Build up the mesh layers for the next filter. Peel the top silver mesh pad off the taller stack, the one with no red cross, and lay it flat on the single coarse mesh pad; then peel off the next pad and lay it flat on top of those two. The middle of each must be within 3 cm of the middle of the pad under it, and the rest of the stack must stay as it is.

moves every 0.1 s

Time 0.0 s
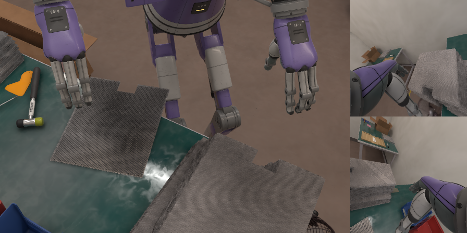C552 R452631379500600500525500403096t515488623i521606624m504606625r487607622e402610457 L546645384500600500475500597096t515512623i521394624m504394625r487393622e606615443

hold
R500501500 L500501500
Re499498500 Le501498500
Re497495500 L500501500e501495501
Re497493500 Le502492501
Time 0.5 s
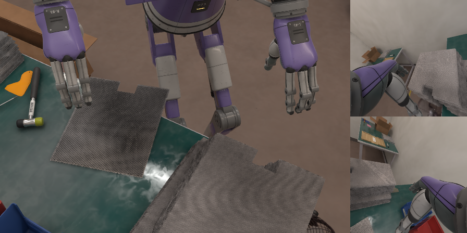C552 R452631379500600500525500403096t515488623i521606624m504606625r487607622e402609457 L547645384500600500475500597096t515512623i521394624m504394625r487393622e606614443

Re497493500 Le502492501
Re497493500 Le502492501
R500500500e497494500 L500500500e501492501
Re498496500 L500499500e500494502
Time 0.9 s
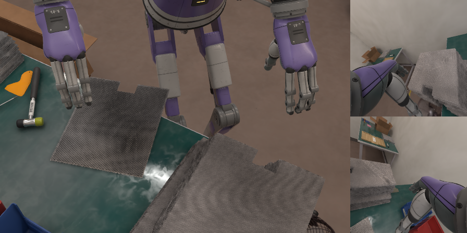C552 R452631379500600500525500403096t515488623i521606624m504606625r487607622e400606458 L546645384500600500475500597096t515512623i521394624m504394625r487393622e607611443

hold
hold
hold
hold
R500499500
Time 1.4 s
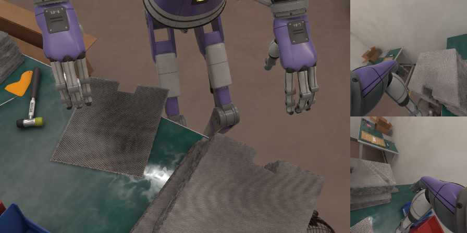C552 R452632379500600500525500403096t515488623i521606624m504606625r487607622e400606458 L546645384500600500475500597096t515512623i521394624m504394625r487393622e607610443

R502501499t500502501i500498501m500498500r500498500 L500501499
R512515494495501498500t500507501i500493501m500492500r500492500 L498508491497503500500
R525531489490501496500t500511501i500489501m500488500r500488500 L496517481493505499500
R532539488487499493500t500512500i500487500m500488500r500488500 L495521476491507499500
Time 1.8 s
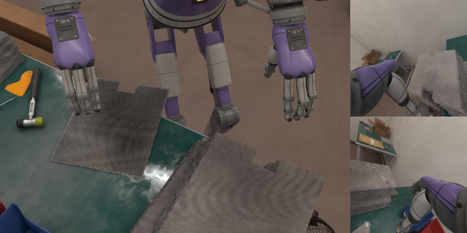C552 R456636377502600495524495403093t515493624i521600626m504601625r488601622e400609456 L546647382500600497477503597096t515512623i521394624m504394625r487393622e607612442

R532539489486497491500t500512500i500489500m500488500r500488500 L495521475490507499500
R529538493486495489500t500512500i500489500m500488500r500488500 L495521476490507499500
R527537495485494489500t500514500i500488500m500488500r500488500 L494521476490507500500
R524533496485494489500t500513500i500488500m500488500r500488500 L495521476491507500500
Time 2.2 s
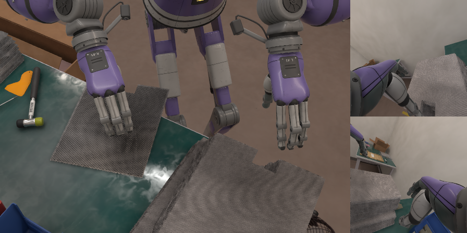C552 R471654372517595474528470409058t515510624i521583626m504583625r488583622e397626454 L543657369501598481489518598096t515512623i521394624m504394625r487393622e606620440

R523532498485493489500t500511500i500488500m500488500r500488500e502570505 L495522475490507499500e499516497
R520528501485494489500t500508500i500495500m500495500r500495500e507570511 L495522476490507499500e497515498
R518528503485495490500t500502500i500496500m500495500r500496500e512569518 L495521477491507500500
R518527505484496491500t500502500e518568523 L496521478491506500500
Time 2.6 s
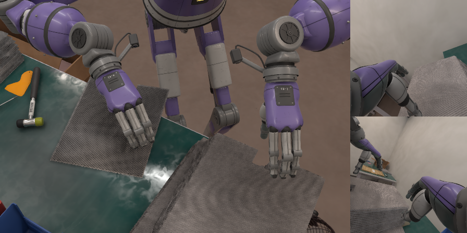C552 R480666371535583456529446421037t515521624i521573626m504573625r488574622e400656459 L541666358499595469499531595096t515512623i521394624m504394625r487393622e605627439

R518527507483497491500t500503499i500495499 L496521479492506500500
R517527510483499492500t500501500i500499500 L497522483493505500500
R517526513483500493500 L498522487494504500500
R518526517483501494500 L499521492496502500500
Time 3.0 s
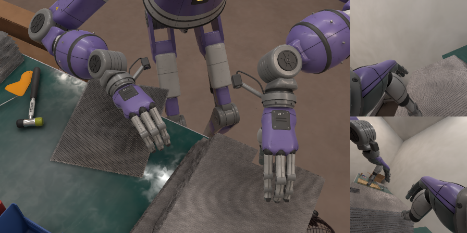C552 R488677375545564438523425438033t515523624i521570625m504571625r488572622e413683473 L540676350497591459506541591096t515512623i521394624m504394625r487393622e604635438

R518527521482502495500 L499520496
R520528527482502496500 L500516499
R521527532482503496500 L500512500
R521524535482503497500 L500508500
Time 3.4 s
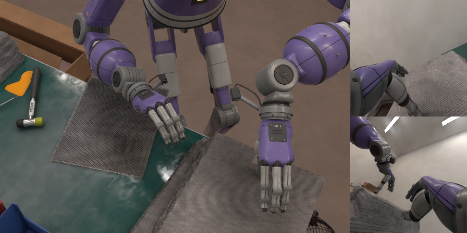C552 R497687385546543422516410460033t515522624i521571625m504571625r488572622e435699496 L539683349497591458507542590096t515512623i521394624m504394625r487393622e603640438

R521522537482503498500 L500507500
R514514525488502498500 L500506500
R506505508
R501501499
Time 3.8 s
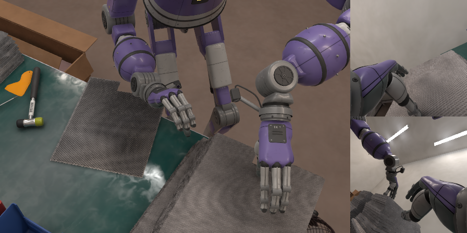C552 R503693396544527414513404476033t515522624i521571625m504571625r488572622e451701510 L539683349496591458507542591096t515511623i521394624m504394625r487393622e602641438

hold
Lt501502500
hold
R499500498
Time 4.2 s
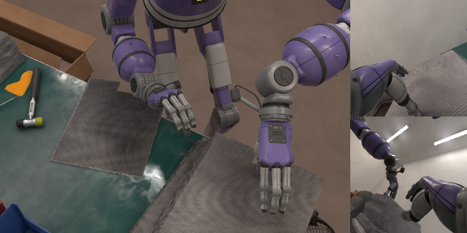C552 R503693396544527415512404476033t515522624i521571625m504571625r488572622e450701510 L539683349496591459507541591096t515511623i521394624m504394625r487393622e602641438

R499500498
Lt501502499
hold
hold
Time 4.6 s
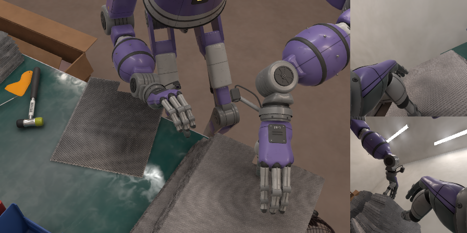C552 R503693395544527415512404476033t515522624i521571625m504571625r488572622e450701509 L539683349496591459507541591096t515512623i521394624m504394625r487393622e602640438

Lt502502500
hold
hold
hold
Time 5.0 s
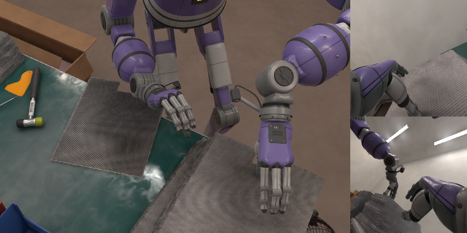C552 R503693395544527415512404476033t515522624i521571625m504571625r488572622e450701509 L539683349496591459507541591096t515512623i521394624m504394625r487393622e602640438

L500499500e501497500
L502494502e503494501
L508494513e514496508
L514498523t499500500
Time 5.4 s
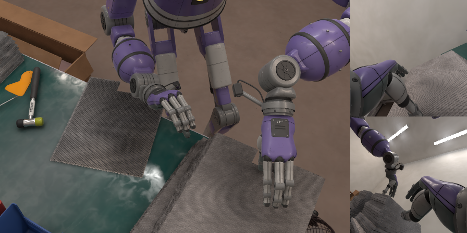C552 R502693395544527415512404476033t515522624i521571625m504571625r488572622e450701509 L542682353497591458507542590096t516513623i521394624m504394625r487393622e605639439

L510503520t499499500
L499505512
L484504511
L474502515
